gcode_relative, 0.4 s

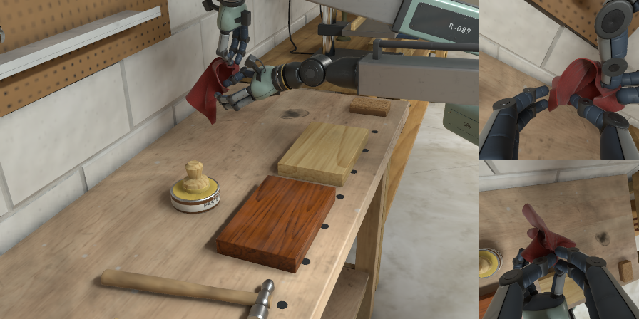R 596 -524 258, -5 -29 -96, -81 -55 21, 0, tips 0 -13 145, 12 2 145, -12 2 146. L 628 -501 187, 64 -71 -31, -56 -70 45, 32, tips 0 25 145, 12 -24 147, -12 -24 147. Camera 969 612 615, -28 -84 -47, -94 34 -5

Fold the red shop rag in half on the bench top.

T1 G91 G1 X0.0 Y0.0 Z0.0 A0.0 B0.0 C0.0 S0.2
T2 G91 G1 X0.0 Y0.0 Z0.0 A0.0 B0.0 C0.0 S20.0
T2 M100 (thumb) 0.0 -6.9 -0.1
T2 M100 (index) 0.0 8.0 0.0
T2 M100 (middle) 0.0 7.1 -0.1
